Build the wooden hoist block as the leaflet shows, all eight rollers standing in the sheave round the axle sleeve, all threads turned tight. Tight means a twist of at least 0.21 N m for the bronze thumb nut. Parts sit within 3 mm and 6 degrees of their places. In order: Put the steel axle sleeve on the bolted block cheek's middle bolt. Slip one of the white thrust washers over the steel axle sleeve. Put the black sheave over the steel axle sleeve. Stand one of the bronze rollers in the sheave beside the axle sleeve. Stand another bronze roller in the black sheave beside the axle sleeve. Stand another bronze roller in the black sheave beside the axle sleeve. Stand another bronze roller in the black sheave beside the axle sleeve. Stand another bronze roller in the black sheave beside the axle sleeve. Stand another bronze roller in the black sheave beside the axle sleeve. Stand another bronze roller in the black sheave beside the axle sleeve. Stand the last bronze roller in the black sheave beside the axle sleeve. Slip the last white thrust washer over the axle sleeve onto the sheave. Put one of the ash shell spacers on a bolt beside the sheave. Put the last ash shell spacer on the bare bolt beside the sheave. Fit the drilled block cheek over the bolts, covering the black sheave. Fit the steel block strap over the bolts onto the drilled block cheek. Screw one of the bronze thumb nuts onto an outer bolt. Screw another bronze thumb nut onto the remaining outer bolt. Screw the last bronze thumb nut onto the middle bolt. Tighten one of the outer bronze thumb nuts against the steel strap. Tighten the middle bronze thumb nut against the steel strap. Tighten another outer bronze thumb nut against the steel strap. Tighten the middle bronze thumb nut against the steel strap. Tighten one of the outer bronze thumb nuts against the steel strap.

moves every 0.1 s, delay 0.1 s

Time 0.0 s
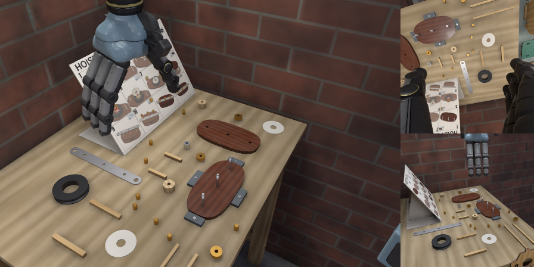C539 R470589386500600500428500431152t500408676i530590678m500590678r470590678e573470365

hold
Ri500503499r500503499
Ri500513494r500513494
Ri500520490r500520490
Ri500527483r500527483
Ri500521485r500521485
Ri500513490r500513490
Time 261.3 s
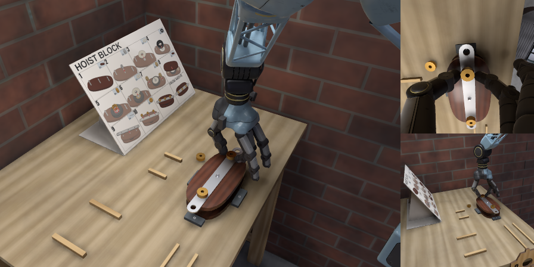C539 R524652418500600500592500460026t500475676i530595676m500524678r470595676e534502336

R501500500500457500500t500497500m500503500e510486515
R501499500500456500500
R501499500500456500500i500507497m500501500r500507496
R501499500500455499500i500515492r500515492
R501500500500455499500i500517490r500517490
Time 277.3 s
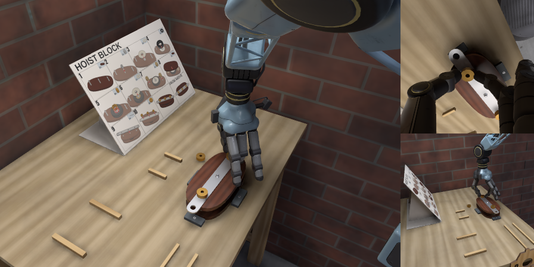C539 R524652419500600500537500407022t500477676i530603673m500522678r470597676e529511328

R500500500500478500500t500501499i500501499m500497499r500499500
R500499500500469499500t500499500i500501500m500501500r500501500e506490507
R500499500500461499500r500501500
R501500499500458500500t500499500m500501500e509485512
R501500499500458500500t500499500i500501500
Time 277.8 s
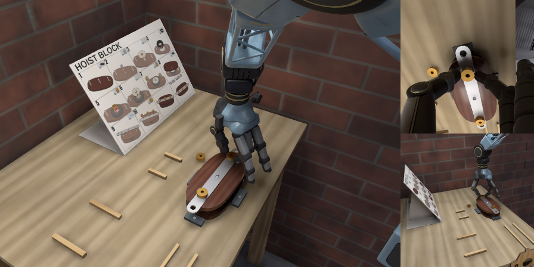C539 R524652418500600500580500439026t500475676i530602674m500525679r470597676e532504334

R501500500500457500500t500496500i500502499m500503500r500503498
R500499500500457500500t500496500i500502499
R501499500500457500500t500497500i500502499e510486515
R501500499500456499500t500499500i500509494r500513492
R501500499500455499500m500500499r500516490
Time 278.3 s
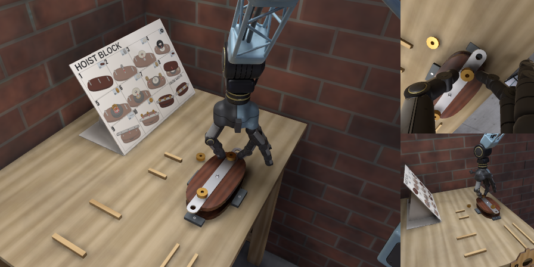C539 R524652418500600500596500526033t500471676i530607671m500527679r470603672e538496342

R501499501500455500500i500512491r500516489
R501499501500454500500i500507494r500513490e514486520
R501500500500453500500i500505496r500509493
R501500500500452500500i500505496r500506495
R501499501500452500500i500506495e514489520
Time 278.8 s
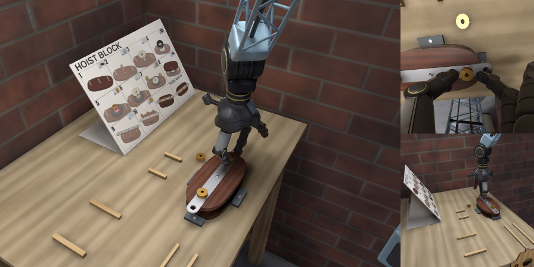C539 R524652418500600500548500588032t500471676i530615665m500527678r470622659e546489355

R501499500500451500500i500505496
R500500500500450499500i500505496r500501499
R501500501500449499500i500505496
R501499501500448500500i500505496
R500499501500446500500
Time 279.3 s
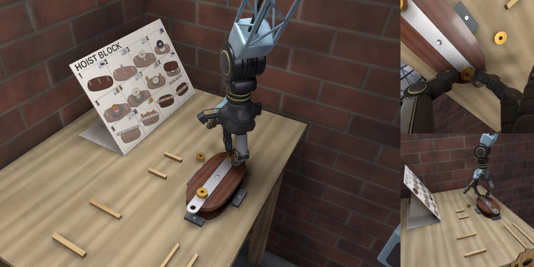C539 R524652419500600500454500589033t500471676i530622659m500527678r470624657e554483367

R500500501500446499500e514495521
R500500501500446499500i500502498
R500500500499445500500
R500500501499444500500e515496522
R500500501500444500500
